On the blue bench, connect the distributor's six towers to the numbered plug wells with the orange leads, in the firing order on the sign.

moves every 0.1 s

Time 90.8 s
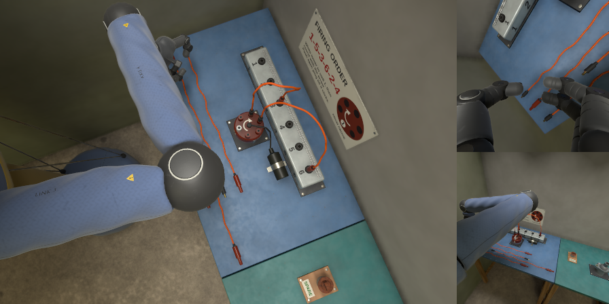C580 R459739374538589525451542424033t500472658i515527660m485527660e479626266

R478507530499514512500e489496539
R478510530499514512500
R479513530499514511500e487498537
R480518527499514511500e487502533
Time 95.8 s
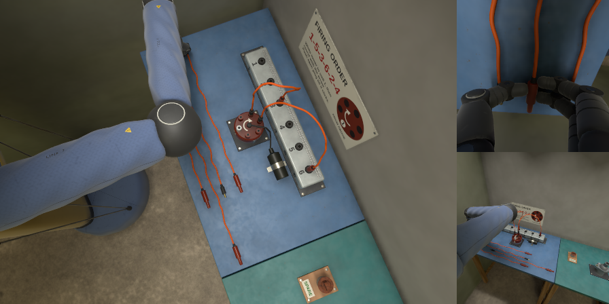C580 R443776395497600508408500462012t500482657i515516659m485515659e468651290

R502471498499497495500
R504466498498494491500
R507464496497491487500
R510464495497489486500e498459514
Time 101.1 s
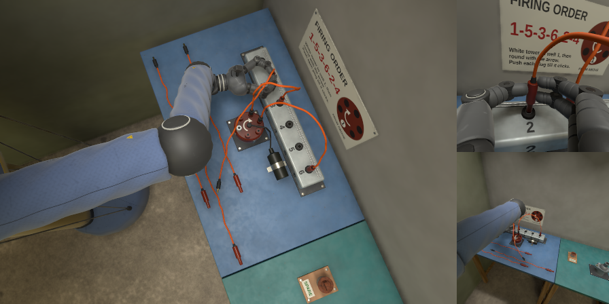C580 R541750366598507518519494402011t500482658i515516659m485515660e474643280

R501505501
R498504501
Ri500483489
R498499500
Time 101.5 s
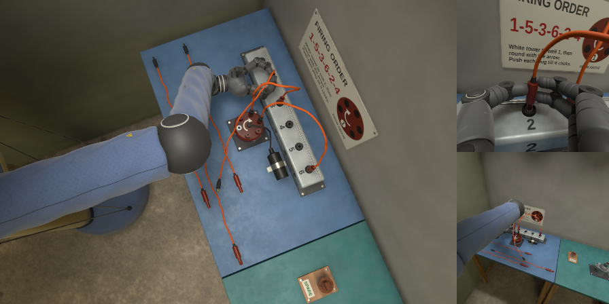C580 R541752366598507518519494402011t500481658i515516659m485515660e473644281

hold
hold
R499502500
R499506500
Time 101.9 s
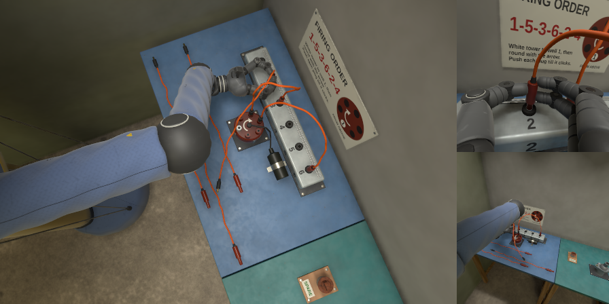C580 R541752366598507518519494402011t500481658i515516659m485515660e473644281

R498508500
R497510500
R498510500
R498511499
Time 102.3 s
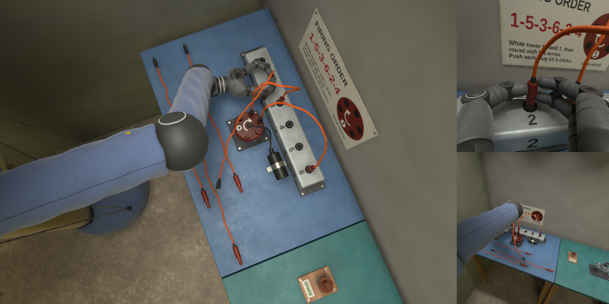C580 R541755366598507518519494402011t500481658i515516658m485515660e472646283

R498514499t500520487i500484492m500482490
R497516500
R497511500
R496508499
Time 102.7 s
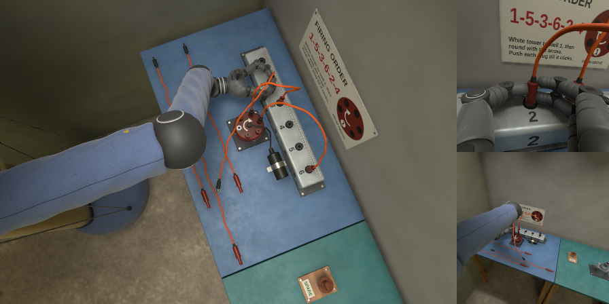C580 R541757366598507518519494402011t500482658i515516659m485515660e471647284

R496504499
R496499499
R496499499
hold
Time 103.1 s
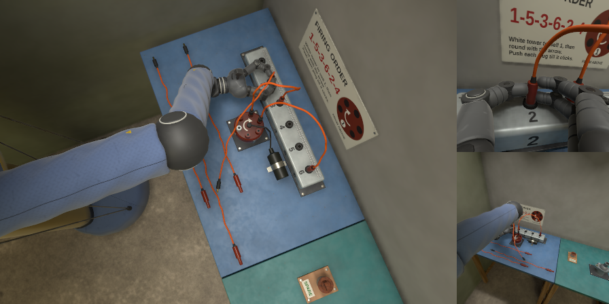C580 R541757366598508518519494402011t500482658i515516659m485515660e472647283

hold
Rt500510494i500492496m500491495
Rt500500499i500499500m500499500
Rt500499500i500501500m500501500
R497499500t500498500i500502500m500502500
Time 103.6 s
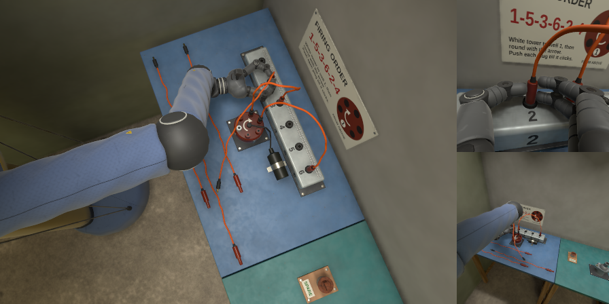C580 R541757366598507518519494402015t500479659i515518660m485516661e472647283

Rt500497499i500504499m500503499
Rt500494500i500507499m500509499
Ri500506500m500508500
Rt500498501
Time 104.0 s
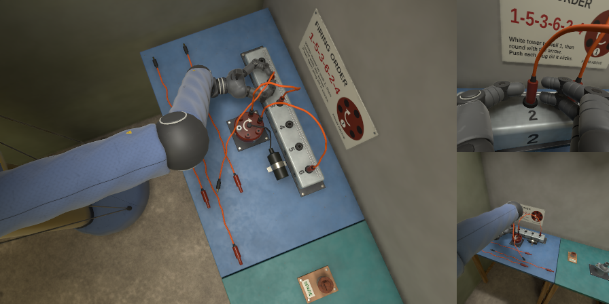C580 R540757366598507518519494402028t500474658i515524659m485524660e472647283

Ri500501501m500502500
hold
R495498500
R490496499
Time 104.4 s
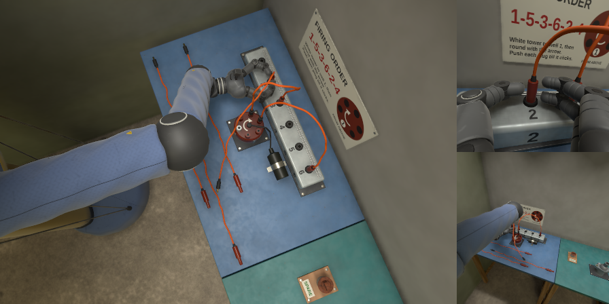C580 R539756366598507519519494402028t500474659i515524660m485525660e472647283

R484492497
R479488495
R475483495501500500500
R473478495502500501500
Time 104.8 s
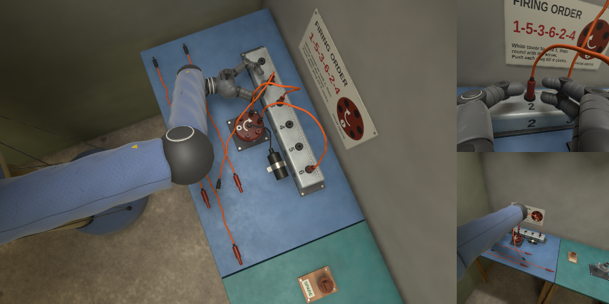C580 R530751364598508519519495402028t500474659i515524660m485525660e474647276

R476478497506500504500
R484483498511500507500
R490488499514500509500
R492490499516500509500
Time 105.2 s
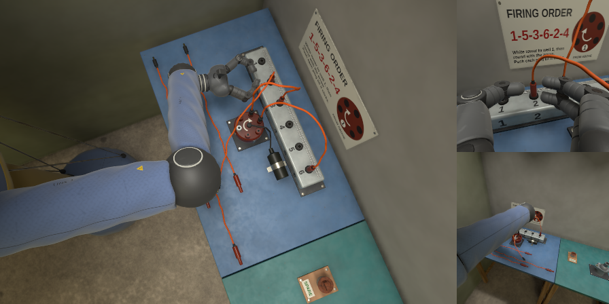C580 R524745363596516520518514403028t500474659i515524660m485525660e478645265

R491490499516501510500
R491489498515501510500
R491489497515501510500
R491489497515501511500
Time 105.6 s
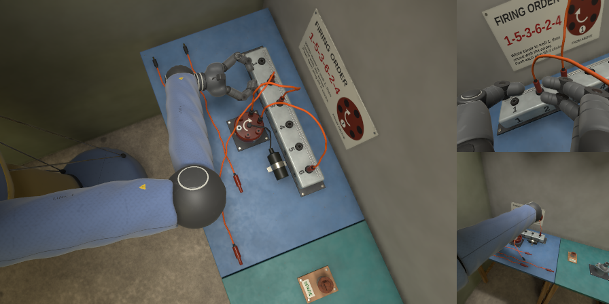C580 R520741362594526524512539409028t500474659i515524660m485525660e481641255

R490489497515502511500
R490489496514502510500e504498472
R490490494514502510500
R489489493515502511500
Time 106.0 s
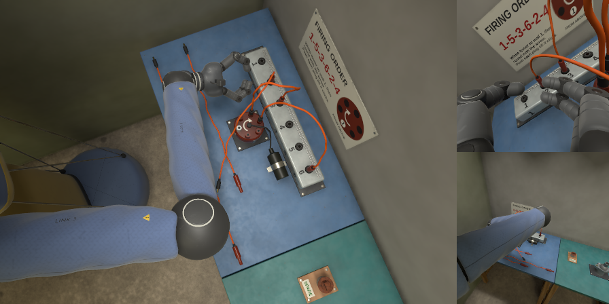C580 R516737359589536527500560420028t500474659i515524660m485525660e482642241

R488490493514502511500
R488491492514503511500
R487491490514504511500
R487491489514504511500
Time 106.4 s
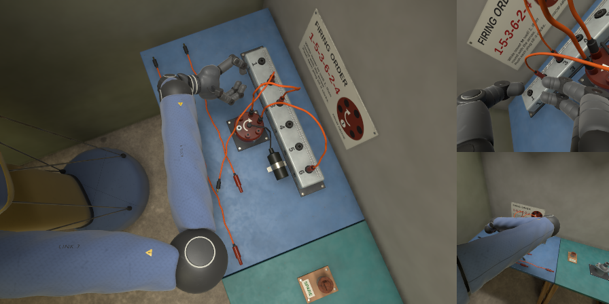C580 R511734355584545531484574435028t500474659i515524660m485525660e481648225

R486491488515504510500
R485491487514504510500
R485491485514505510500
R484492483514506511500
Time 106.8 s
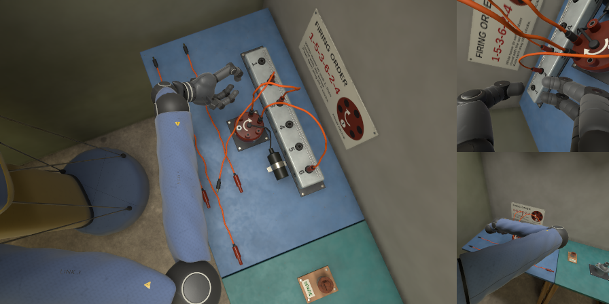C580 R505731348579551535467583454028t500474659i515524660m485525660e478656210

R483492482513506511500
R482492481513506510500
R482492480514507509500
R481493478513508509500
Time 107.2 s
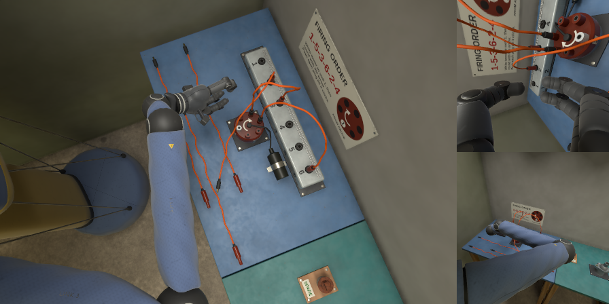C580 R498728339574555539450583476028t500474659i515524660m485525660e472666195

R481493476513509509500e485515472
R481493474513510509500e484515473
R482494473512510509500e484514474
R482495472512511509500
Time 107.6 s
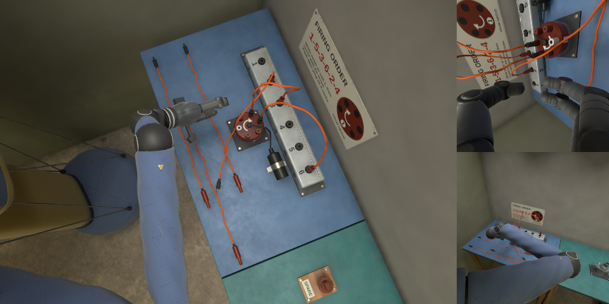C580 R490726327571558539436577501028t500474659i515524660m485525660e465674184

R483495472511512509500
R483496472511512509500
R485498471511512509500
R488499470510512509500
